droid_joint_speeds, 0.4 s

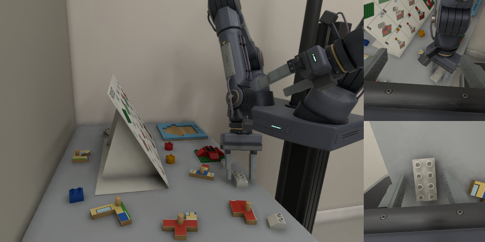R joints -32 67 4 100 -63 14 35, 408 124 23, 17 27 -95, 85 -53 0, 56. L joints 22 14 -4 113 44 66 36, 409 204 291, 21 -82 -53, -97 -10 -24, 110. Torso joints 574. Base. Camera 920 561 367, -54 -79 -28, -83 56 4

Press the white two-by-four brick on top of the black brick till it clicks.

[0.01, 0.00, 0.01, -0.01, 0.00, 0.01, -0.02, 0.86, 0.00, 0.00, 0.00, 0.00, 0.00, 0.00, 0.00, 0.00, 0.000, 0.000, 0.000, 0.000]
